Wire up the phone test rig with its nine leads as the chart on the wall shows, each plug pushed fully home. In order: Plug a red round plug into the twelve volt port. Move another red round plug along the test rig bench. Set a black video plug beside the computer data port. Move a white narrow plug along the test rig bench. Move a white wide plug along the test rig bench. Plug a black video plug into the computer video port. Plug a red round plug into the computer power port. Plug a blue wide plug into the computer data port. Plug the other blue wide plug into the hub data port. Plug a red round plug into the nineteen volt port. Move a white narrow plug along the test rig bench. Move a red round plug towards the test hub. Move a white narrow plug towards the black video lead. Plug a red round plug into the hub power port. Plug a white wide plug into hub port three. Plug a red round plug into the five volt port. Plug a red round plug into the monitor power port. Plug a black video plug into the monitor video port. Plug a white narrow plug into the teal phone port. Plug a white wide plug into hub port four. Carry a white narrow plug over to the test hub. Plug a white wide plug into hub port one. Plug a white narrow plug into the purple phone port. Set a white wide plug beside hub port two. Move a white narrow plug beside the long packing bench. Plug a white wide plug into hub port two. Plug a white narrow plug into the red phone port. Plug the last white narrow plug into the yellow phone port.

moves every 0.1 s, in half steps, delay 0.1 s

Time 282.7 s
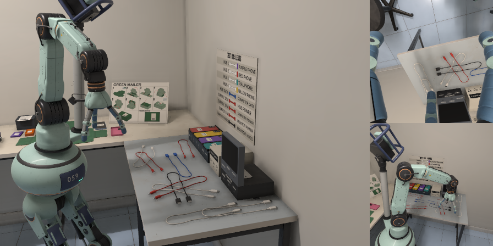C517 R426593538500600500550500587142t500418647i571541647m429541647e371503599

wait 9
Rt500501500i499499500m501499500
Rt500503500i495497501m505497501
Rt500521506i480488506m520488506
Rt500526506i480488505m520488505
Rt500523505i479488504m521488504
Rt500514501i484491501m516491501
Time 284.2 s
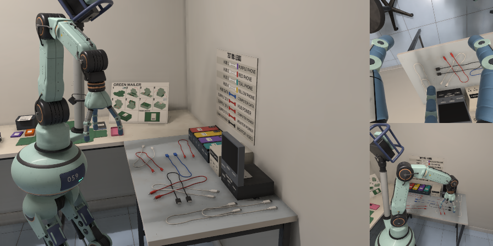C517 R426593538500600500550500587104t500440652i553530652m447530652e371503599

Rt500509499i487493499m513493499
Rt500508499i491495499m509495499
Rt500510498i492496498m508496498
Rt500512496i493496497m507496497
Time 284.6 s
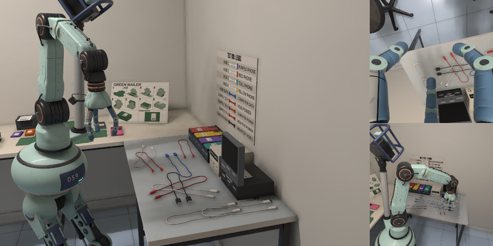C517 R426593538500600500550500587072t500454652i537521651m463521651e371503599

Rt500511495i494497497m506497497
Rt500508496i495497497m505497497
Ri496498498m504498498
hold
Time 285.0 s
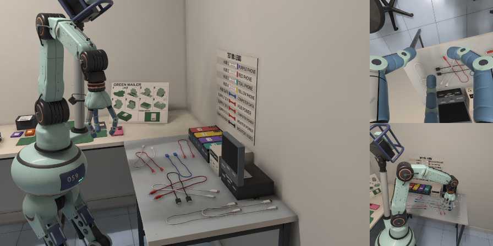C517 R426593538500600500550500587050t500467647i529517647m471517647e371503599

R500508500
R498518500e500518500
R498528500e498534502
R496536503e498546502
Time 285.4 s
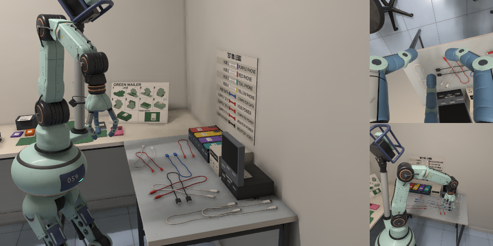C517 R425597537499600500550500587049t500468647i528516647m472516647e371507599

R498542502500500500500e500546502
R502552500e504546497
R504548497e502544498
R502540500e500542500
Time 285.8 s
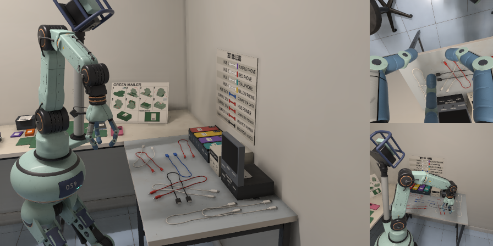C517 R425607538499600500549500587049t500468647i528516647m472516647e372517599

R500538500e500540502
R500540500e500540500
R502542500e500540500
R502540500e500540502
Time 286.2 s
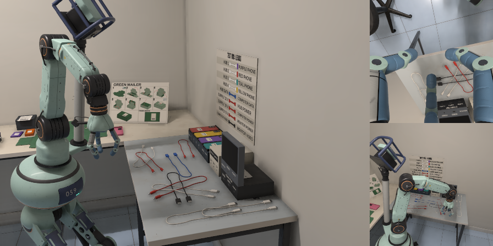C517 R425616538499600500549500587049t500468647i528516647m472516647e372526599

R500538500e500538502
R500542500e502540500
R500544500e502540500
R500538498e502538502
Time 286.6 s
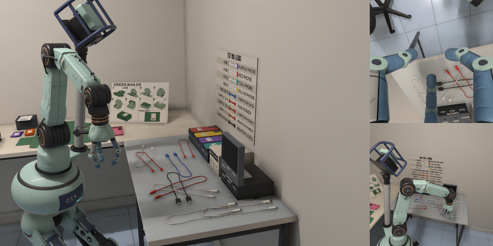C517 R426625538499600500549500587049t500468647i528516647m472516647e372534599

R500540498e502540502
R502542500e502542502
R502542500e502542502
R500542500e503542504
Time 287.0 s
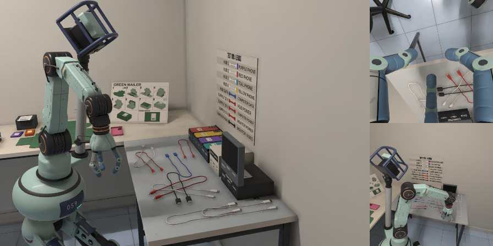C517 R426634537500600500549500587049t500468647i528516647m472516647e373543599

R500538500e501542504
R500538500e501544506
R498534500e501544508
R498522500e499536508
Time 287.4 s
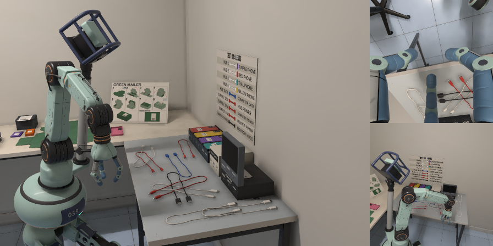C517 R426642537500600500549500587049t500468647i528516647m472516647e373550600

R500512500e499520506
R500504500
R500502500500500500500
hold
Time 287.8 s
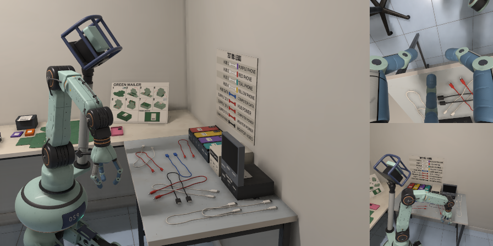C517 R425643537500600500550500587049t500468647i528516647m472516647e373555601

hold
B500500502
B500500510
B501500521
B501499533
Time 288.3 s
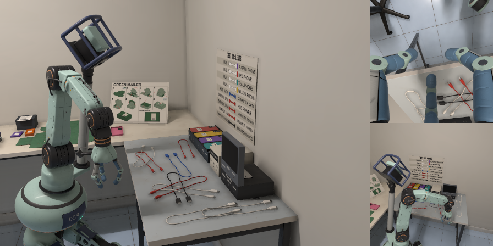C517 R427644539500600500548500588049t500468647i528516647m472516647e373555602

B502499544
B502499554
B502499562
B502499568
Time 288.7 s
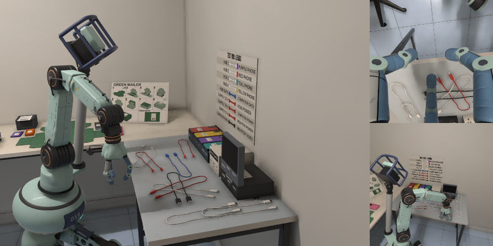C517 R437644549500600500535501594049t500468647i528516647m472516647e375555603

B502499574
B503499576
B503499578
B503499577
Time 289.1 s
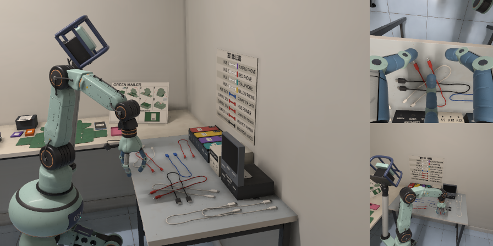C517 R449644567500600499513501599049t500468647i528516647m472516647e377555606

B502499575
B502499570
B502499564
B502499556
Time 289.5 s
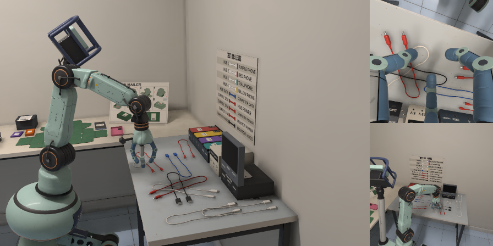C517 R457644587500600499491501600049t500468647i528516647m472516647e378555609

B502499547
B501499538
B501500526
B501500513
